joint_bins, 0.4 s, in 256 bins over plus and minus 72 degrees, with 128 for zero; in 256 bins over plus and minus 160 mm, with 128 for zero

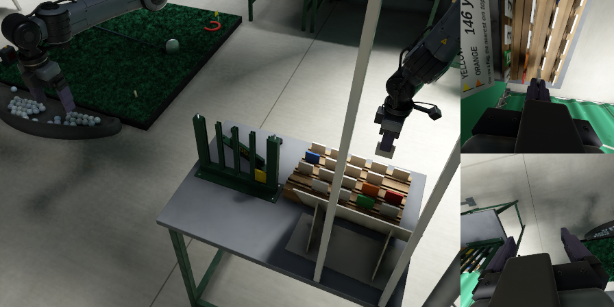R joints 16 5 18 83 -1 -100 -19, 501 -404 357, 0 0 -100, 0 -100 0, 94. L joints 46 73 -119 102 -20 -23 15, 180 434 214, 0 1 -100, -100 3 0, 5. Torso joints 787. Base. Camera 1054 428 1022, -61 -34 -72, -43 90 -6

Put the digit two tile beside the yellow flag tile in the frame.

128 128 128 128 128 128 128 255 139 123 132 149 106 111 151 0 128 128 128 128
